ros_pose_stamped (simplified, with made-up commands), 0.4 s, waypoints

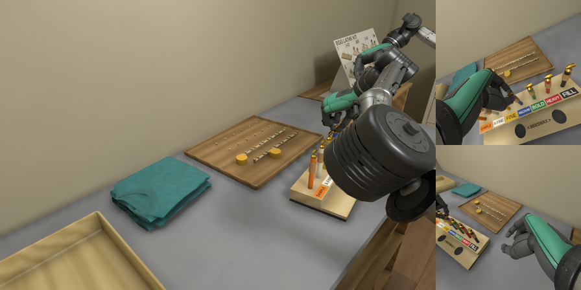R 612 -345 193, -20 54 -82, 94 34 0, 8, tips 15 30 124, 15 64 125, 6 44 74, -10 40 66, -22 39 59. L 554 -48 145, 6 -19 -98, -98 -19 -2, 0, tips 16 -39 124, 17 -56 125, 7 -44 67, -10 -42 59, -21 -40 54. Base. Camera 255 637 489, 66 -57 -48, -68 -73 -7
right_pose: {position: {x: 0.6120, y: -0.3453, z: 0.1933}, orientation: {x: -0.546, y: -0.781, z: -0.173, w: 0.247}}
right_gripper: {position: 0.0081}
right_thumb: {thumb_x: 0.0145, thumb_y: 0.0304, thumb_z: 0.1244}
right_index: {index_x: 0.0152, index_y: 0.0635, index_z: 0.1254}
right_middle: {middle_x: 0.0063, middle_y: 0.0436, middle_z: 0.0740}
right_ring: {ring_x: -0.0100, ring_y: 0.0400, ring_z: 0.0657}
right_little: {little_x: -0.0215, little_y: 0.0389, little_z: 0.0594}
left_pose: {position: {x: 0.5537, y: -0.0478, z: 0.1450}, orientation: {x: 0.766, y: -0.636, z: 0.081, w: 0.054}}
left_gripper: {position: 0.0000}
left_thumb: {thumb_x: 0.0156, thumb_y: -0.0394, thumb_z: 0.1236}
left_index: {index_x: 0.0166, index_y: -0.0559, index_z: 0.1249}
left_middle: {middle_x: 0.0066, middle_y: -0.0439, middle_z: 0.0674}
left_ring: {ring_x: -0.0098, ring_y: -0.0419, ring_z: 0.0593}
left_little: {little_x: -0.0213, little_y: -0.0405, little_z: 0.0536}
base: {forward: 0.0000, left: 0.0000, turn_left: 0.000}

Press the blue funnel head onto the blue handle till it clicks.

right_pose: {position: {x: 0.6133, y: -0.3453, z: 0.1930}, orientation: {x: -0.546, y: -0.781, z: -0.173, w: 0.248}}
right_gripper: {position: 0.0079}
right_thumb: {thumb_x: 0.0146, thumb_y: 0.0308, thumb_z: 0.1244}
right_index: {index_x: 0.0151, index_y: 0.0629, index_z: 0.1253}
right_middle: {middle_x: 0.0064, middle_y: 0.0435, middle_z: 0.0740}
right_ring: {ring_x: -0.0101, ring_y: 0.0400, ring_z: 0.0658}
right_little: {little_x: -0.0211, little_y: 0.0391, little_z: 0.0589}
left_pose: {position: {x: 0.5544, y: -0.0488, z: 0.1481}, orientation: {x: 0.766, y: -0.636, z: 0.076, w: 0.055}}
left_gripper: {position: 0.0005}
left_thumb: {thumb_x: 0.0161, thumb_y: -0.0459, thumb_z: 0.1217}
left_index: {index_x: 0.0172, index_y: -0.0499, index_z: 0.1229}
left_middle: {middle_x: 0.0066, middle_y: -0.0439, middle_z: 0.0675}
left_ring: {ring_x: -0.0098, ring_y: -0.0409, ring_z: 0.0603}
left_little: {little_x: -0.0213, little_y: -0.0404, little_z: 0.0546}
base: {forward: -0.0001, left: 0.0000, turn_left: 0.000}
